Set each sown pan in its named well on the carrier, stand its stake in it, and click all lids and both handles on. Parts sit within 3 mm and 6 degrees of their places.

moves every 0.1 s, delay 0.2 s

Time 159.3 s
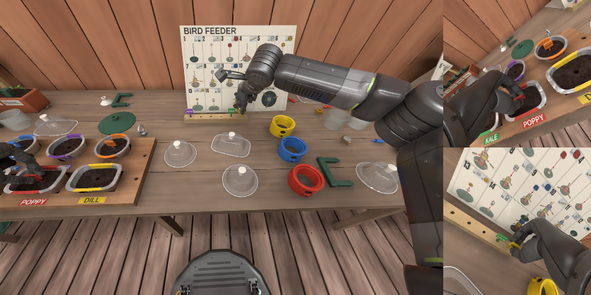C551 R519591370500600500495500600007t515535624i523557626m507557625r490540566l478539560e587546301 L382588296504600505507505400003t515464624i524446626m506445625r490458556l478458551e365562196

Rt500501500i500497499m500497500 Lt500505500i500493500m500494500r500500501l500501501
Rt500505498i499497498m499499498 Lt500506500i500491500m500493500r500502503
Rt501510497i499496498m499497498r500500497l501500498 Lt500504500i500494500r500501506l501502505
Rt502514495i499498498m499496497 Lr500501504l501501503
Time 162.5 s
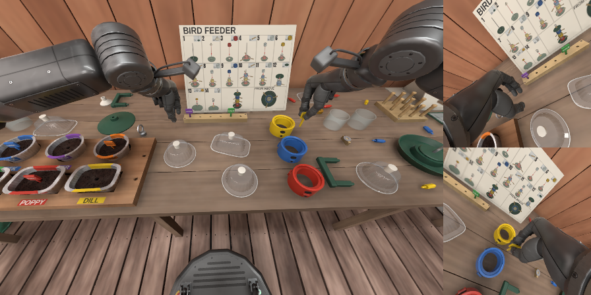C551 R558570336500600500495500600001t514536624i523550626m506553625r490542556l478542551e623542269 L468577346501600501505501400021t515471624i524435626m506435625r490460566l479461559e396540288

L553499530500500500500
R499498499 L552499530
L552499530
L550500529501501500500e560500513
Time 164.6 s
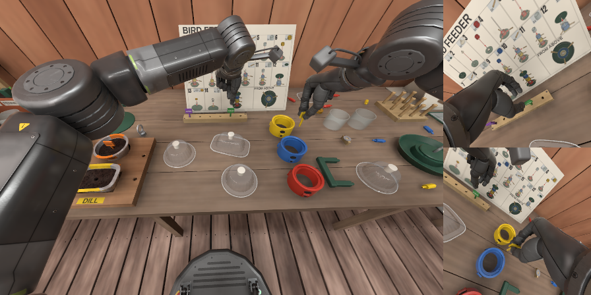C551 R557570336500600500495500600001t514536624i523550626m506553625r490543556l478542551e622542269 L508580370500600500504500400021t515471624i524435626m506435625r490460566l479461559e441540302

L499510497500502500500
L498521496500503500500t500498500i500502500m500502500
L498528496500503500500t501496499i500503499
L498525498t500498500i500502500
L499515498t500497499i500502499
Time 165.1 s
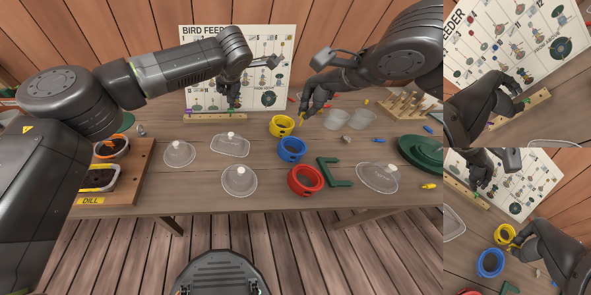C551 R557570336500600500495500600001t514536624i523550626m506553625r490543556l478542551e622542269 L507585369500600500502500400019t515470624i524436626m506436625r490460566l479461559e440542302

L499505499t500500501i501500500
Li500499500
Lt500500501i500501500m500502500
Lt500495500i500504500m500505500
Lt500494500
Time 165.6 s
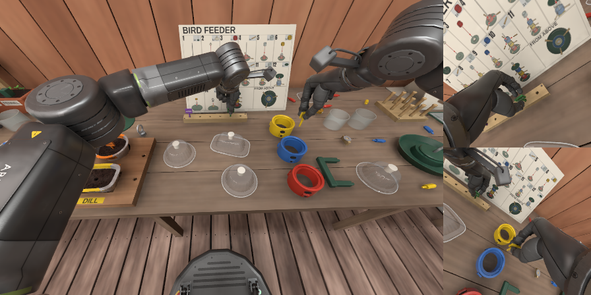C551 R557570336500600500495500600001t514536624i523550626m506553625r490543556l478542551e622542269 L507590369500600500501500400016t515468624i524438625m506437625r490460566l479461559e439546303

Lt500494499i500504500m500505500
Lt500495500i500504500m500505500
Lt500495500i500504500m500505500
Lt500501500i500505500m500503500
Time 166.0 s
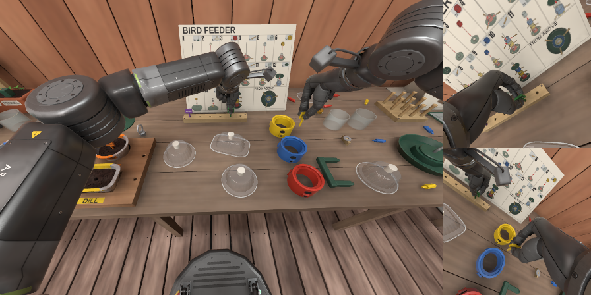C551 R557570336500600500495500600001t514536624i523550626m506553625r490543556l478542551e622542269 L507590369500600500501500400006t515463625i524442625m506442625r490460566l479461559e439546303

Lt500497498i499501499m500501499
Lt501491497i499502499m499503498r500500498l500500499
Rt504513496i500499499 Lt501486495i499502498m499504497r500500497l501500497
Li499504499
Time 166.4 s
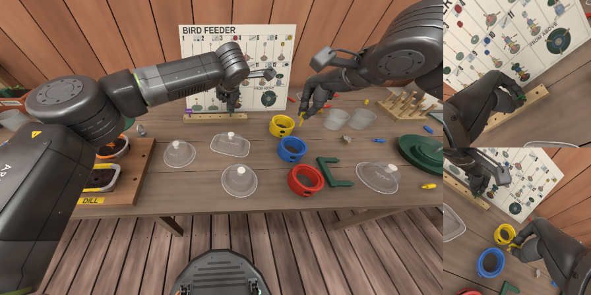C551 R557570336500600500495500600001t514536624i523550626m506553625r490543556l478542551e622542269 L507590369500600500501500400003t515463624i524445625m507445625r490460566l479461559e439546303

Lt501489496i499505498m500505497r500500497l501499497
Li499506498m500506498r500500497
L499499499t501490497r500500497l500500498
Lr500500497l500500498
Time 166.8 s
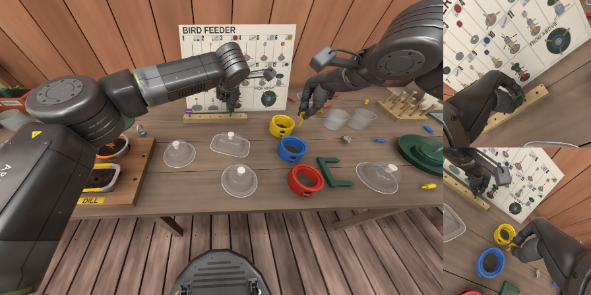C551 R557570336500600500495500600001t515537624i523551626m506553625r490543556l478542551e622542269 L507590369500600500501500400001t515460624i524444625m506445625r490460562l479460556e439546303

hold
L499492499r500499497l500499498
L499480499e502490498
L499466499e505480497
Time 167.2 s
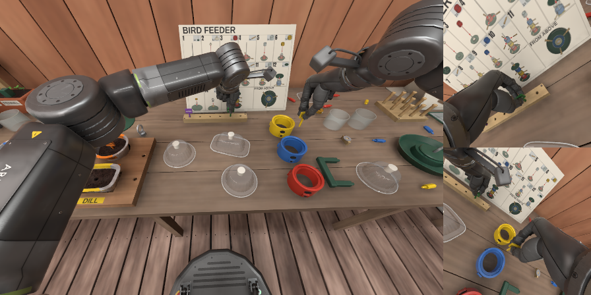C551 R557570336500600500495500600001t515537624i523551626m506553625r490543556l478542551e622542269 L507591369500600500501500400001t515461624i524445625m506445625r491460559l479460554e439546303

L499455499r499499499l500499498
L499455498
L499462498
L499475499r500499499
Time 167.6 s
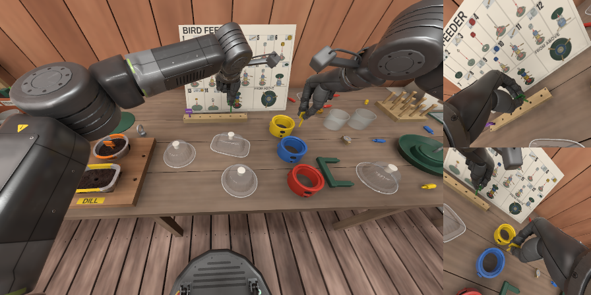C551 R557570336500600500495500600001t515537624i523551626m506553625r490543556l478542551e622542269 L507580369500600500501500400001t515461624i524445625m506445625r490459557l479459552e440539302

L499487499
hold
Rt502512496i500499499
L499499499
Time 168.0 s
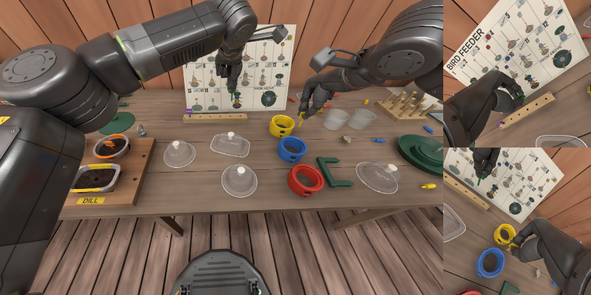C551 R557570336500600500495500600001t515537624i523551626m506553625r490543556l478542551e622542269 L507569369500600500501500400001t515461624i524445625m506445625r490458556l478458551e441535301

B500501500
B498508500
R498498499 B494521500
L496498498500500499500 B490536499
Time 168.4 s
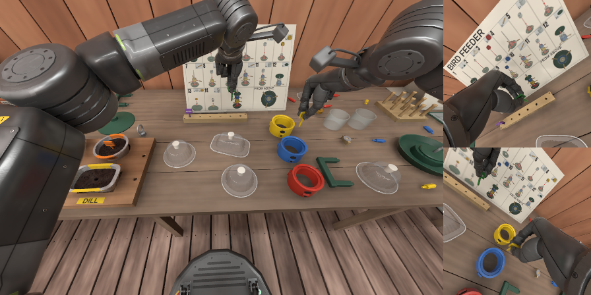C551 R557570336500600500495500600001t515537624i524551626m506553625r490543556l478542551e622542269 L507569369500600500501500400001t515461624i524445625m506445625r490458556l478458551e441535301

B487548499
B486555500
B486556500
B487552500
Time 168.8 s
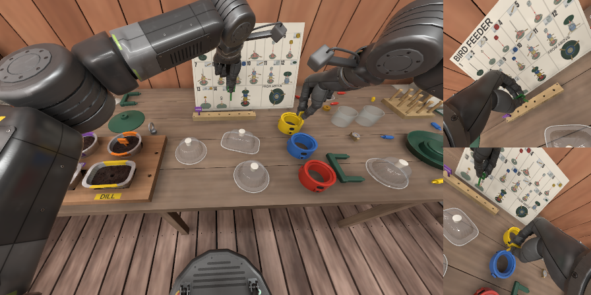C551 R556569335500600500495500600001t515537624i524551626m506553625r490543556l478542551e620541269 L506569369500600500501500400001t515461624i524445625m506445625r490458556l478458551e439535300

B489542500
B492529500
B496514499
hold
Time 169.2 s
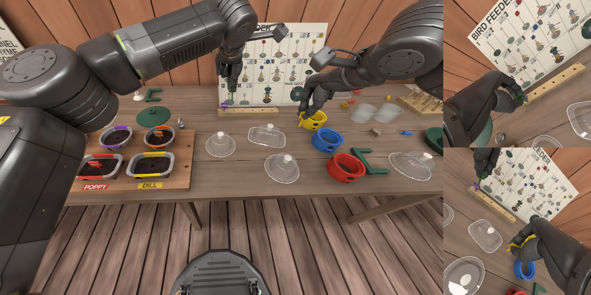C551 R557569336500600500495500600001t515537624i524551626m506553625r490543556l478542551e622542269 L508569369501600500501500400001t515461624i524445625m506445625r490458556l478458551e442535301

hold
hold
hold
hold
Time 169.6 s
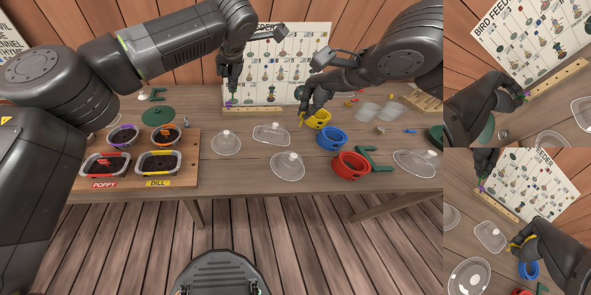C551 R557570336500600500495500600001t515537624i524551626m506553625r490543556l478542551e621542269 L508570369500600500501500400001t515461624i524445625m506445625r490458556l478458551e441535301

hold
hold
hold
R499499499 L487499493
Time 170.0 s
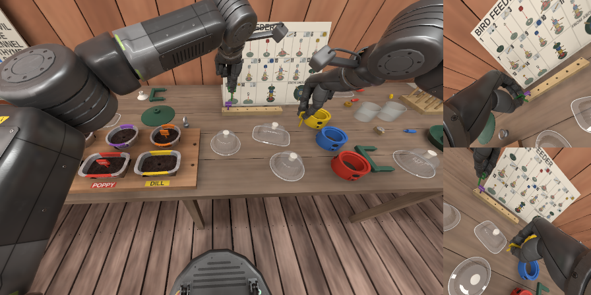C551 R557569336500600500495500600001t515537624i524551626m506553625r490543556l478542551e622542269 L507569369501600500501500400001t515461624i524445625m506445625r490458556l478458551e441535301

L472499486
L456498478
R496498498 L450498474
R486498495 L446499472e443500486
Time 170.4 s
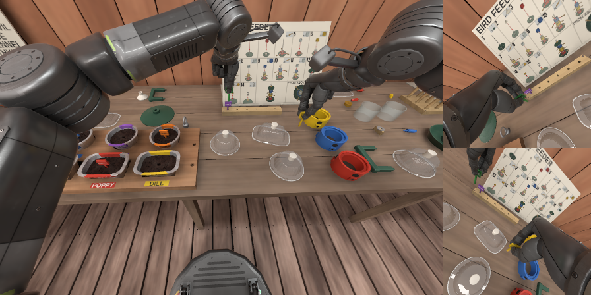C551 R557570336500600500495500600001t515537624i524551626m506553625r490543556l478542551e621542269 L503569367500600500501500400001t515461624i524445625m506445625r490458556l478458551e435535301

R472499491 L446499471e444501482
R455499487 L445499471499499500500e447502479
R445499485 L444499471e448503475
R439498484 L444499472
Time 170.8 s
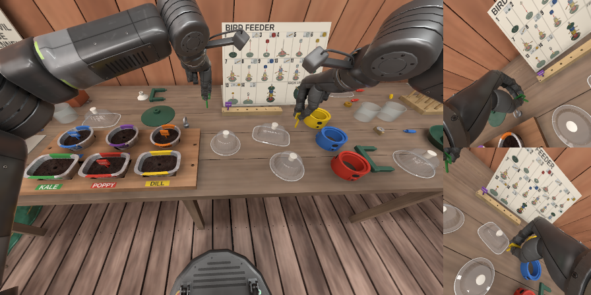C551 R552570335500600500495500600001t515537624i524551626m506553625r490543556l478542551e620541272 L483569357501600501501501400001t515461624i524445625m506445625r490458556l478458551e413535296

R438498483 L444499471
R439499482e454483532 L445499471
R439499483e450480530 L445499471
R439499483 L445498471
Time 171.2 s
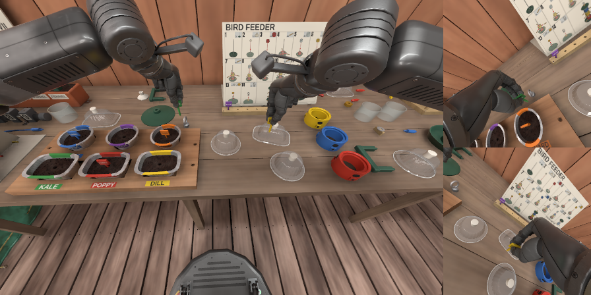C551 R530569329500600500495500600001t515537624i524551626m506553625r490543556l478542551e607535285 L462569346501600501502501400001t515461624i524445625m506445625r490458556l478458551e393537285

R439499483 L445499471
R440498483 L445499472500499501500
R440499482 L446499472
R440499482e437487511 L446499471
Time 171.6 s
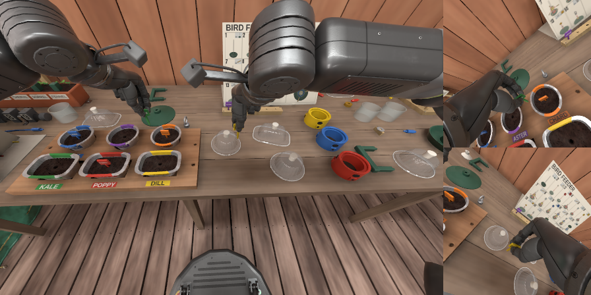C551 R507570323500600500495500600001t515537624i524551626m506553625r490543556l478542551e587528296 L441569335501600500502500400001t515461624i524445625m506445625r490458556l478458551e377542269

R440499483 L447498471
R440499483 L447498471
R441502483 L447499472
R444507484e441494493 L447500473
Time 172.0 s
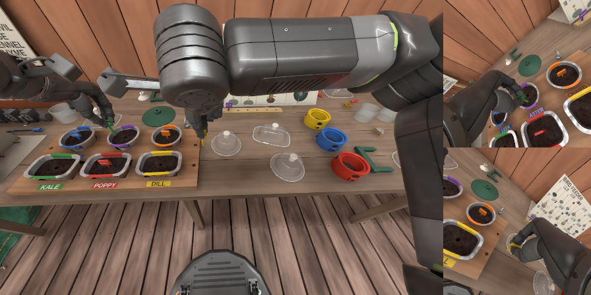C551 R480570316501600500495500600001t515537624i524551626m506553625r490543556l478542551e557523302 L417570324500600501503501400001t515461624i524445625m506445625r490458556l478458551e364549244

R450513485e447491488 L448501472
R465520489e463496491 L450506473
R481521493 L455512475500499500500
R494516497 L469520482
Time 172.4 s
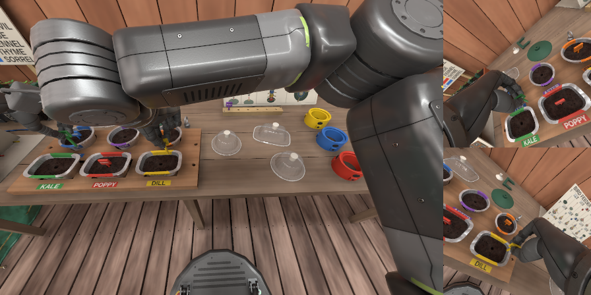C551 R461572311501600500495500600001t515537624i524551626m506553625r490543556l478542551e541521299 L399570314500600500503500400001t515461624i524445625m506445625r490458556l478458551e361553228

L483522490
L494515497
L499506499
Lt500490496i499505498m499506496r500499500
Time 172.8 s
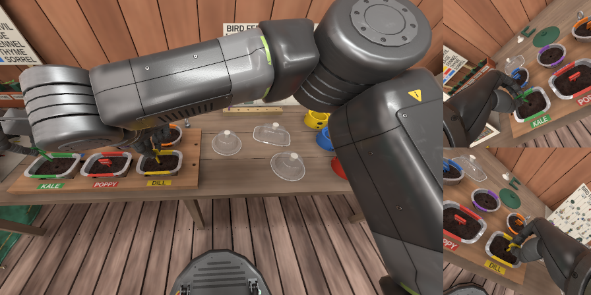C551 R456579310500600500495500600001t515537624i524551626m506553625r490543556l478542551e535523299 L386577308500600500504500400001t515461624i524445625m506445625r490458556l478458551e362556214

hold
hold
hold
hold
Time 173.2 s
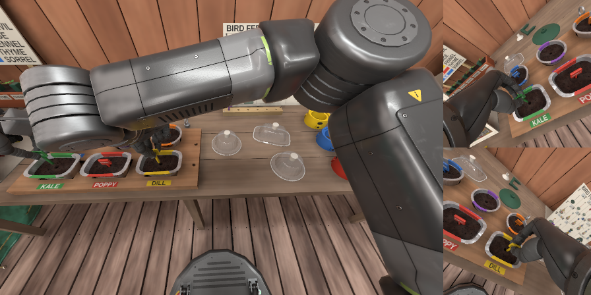C551 R456579310500600500495500600001t515537624i524551626m506553625r490543556l478542551e535523299 L385579307500600500504500400001t515461624i524445625m506446624r490457556l478458551e362557213

hold
R502499500 L502498499
R503499500 L503498499
hold
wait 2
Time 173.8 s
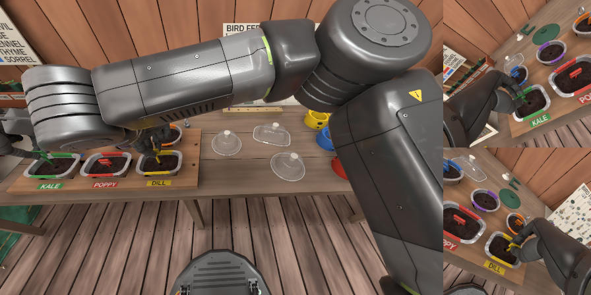C551 R456579310500600500495500600001t515537624i524551626m506553625r490543556l478542551e536523299 L385579307500600500504500400001t515461624i524445625m506446624r490457556l478458551e362556213

R501501499502504502500 L500501498501503499500e499505497
R502503499504507504500 L500504497502506498500
R502506498505509505500 L499508497502506498500
R502507498504508504500 L499510497502504499500
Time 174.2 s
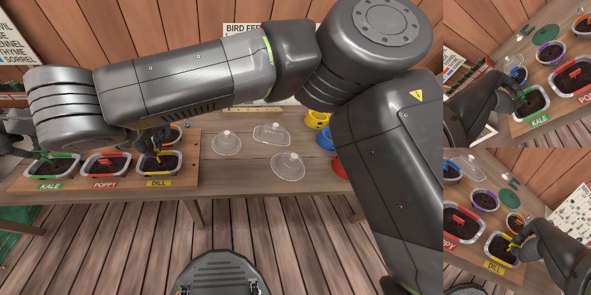C551 R456579310500600501497499600001t515537624i524551626m506553625r490543556l478542551e535523299 L385579307500600500503500400001t515461624i524445625m506446624r490457556l478458551e362557213

R502511499503505503500 L500512498501502499500
R502514499 L501512499m500505498
R501515499 L502512499
R501514499e495512504 L501512499
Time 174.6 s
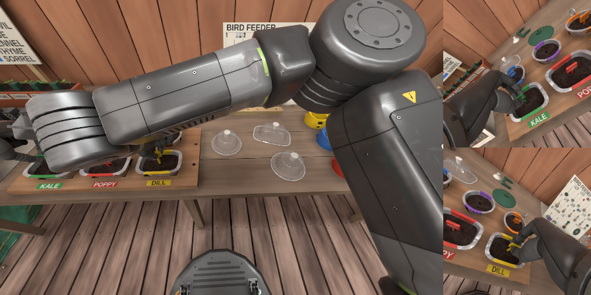C551 R457582310494600506507494600001t515537624i524551626m506553625r490543556l478542551e534523299 L385583307503600503496503400001t515461624i524445625m506446624r490457556l478458551e362558209

R501509499 L501508499
Rt502510497m500497498 Lt501492498i499503499m500504498
Rt501503499i500499500m500499499 Lt500497499i500501499m500501499
Rt500499500i500501500m500501500 Lt500501500i500499500m500499500
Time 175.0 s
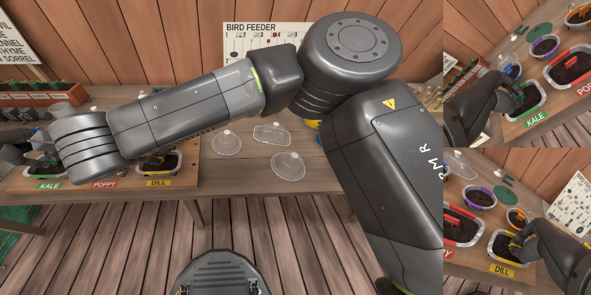C551 R456587310494600507507494600001t515537624i524551626m506553625r490543556l478542551e534527300 L385587306503600503496503400001t515461624i524445625m506445625r490457556l478458551e362558208

Rt500499500i500502500m500501500 Lt500501500i500499500m500499500
Rt500498500i500502500m500502500 Lt500502500i500498500m500498500
Rt500498500i501507502m500503500 Lt500502500i500497500m500497500
Rt500495500i501510501m500506500r500499501l500499501 Lt500506500i500494500m500494500r500501501l500501501
